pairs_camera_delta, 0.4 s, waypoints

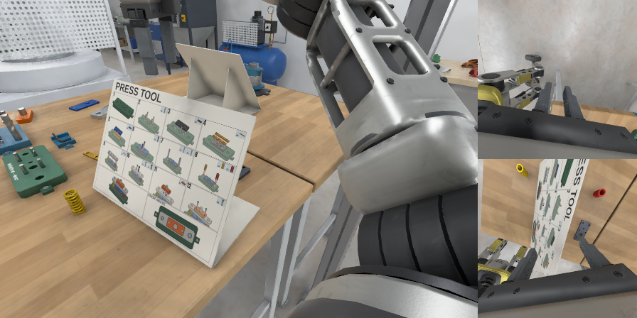R -145 -184 438, 0 82 57, 13 -57 81, 82. L -379 266 -4, 0 82 57, -70 -40 59, 24. Base. Head -49 34. Camera 433, 0 -82 -57

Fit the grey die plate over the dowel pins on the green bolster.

R: position x=+87 y=-20 z=+93 rotation rx=-0.2 ry=+9.0 rz=+6.4 | L: position x=+0 y=+0 z=+0 | base forward=+0 left=+0 turn_left=+0.0
